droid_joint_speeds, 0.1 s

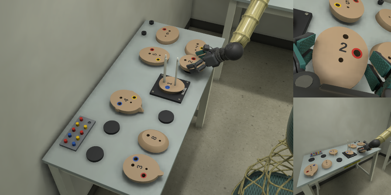R joints 122 60 29 138 17 66 113, 641 -323 855, 77 -14 -62, -18 -98 0, 106. Torso joints 599. Base. Camera 483 945 1932, 21 -65 -73, -95 -31 0

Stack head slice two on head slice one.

[0.47, 0.05, 0.05, 0.11, 0.51, -0.02, -0.29, 0.14, 0.000, 0.000, 0.000, 0.00]
